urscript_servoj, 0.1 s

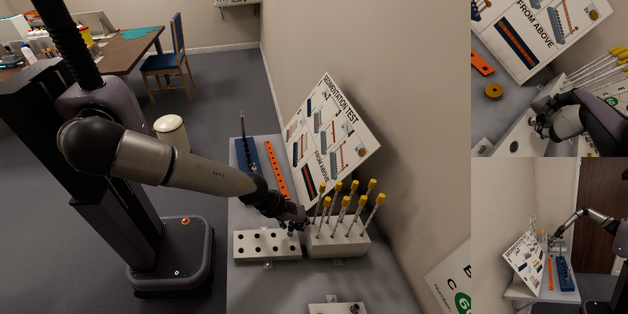R joints 132 43 13 95 -94 -17 52, 568 -287 871, 0 0 -100, 100 0 0, 21, tips 13 23 104, 20 56 105, 6 57 106, -8 34 55. Torso joints 737. Base. Camera 470 -620 1437, -6 74 -67, 100 -1 -9
servoj([2.3047, 0.7494, 0.2299, 1.6580, -1.6400, -0.2932, 0.9039])
rq_move(189)
set_thumb([0.013, 0.023, 0.104])
set_index([0.020, 0.056, 0.105])
set_middle([0.006, 0.057, 0.106])
set_ring([-0.008, 0.034, 0.055])
set_torso([0.737])
set_base([0.000, 0.000, 0.0000])

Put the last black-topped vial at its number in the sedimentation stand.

servoj([2.2779, 0.7519, 0.2361, 1.6500, -1.6947, -0.2818, 0.9530])
set_thumb([0.013, 0.024, 0.104])
set_index([0.019, 0.056, 0.105])
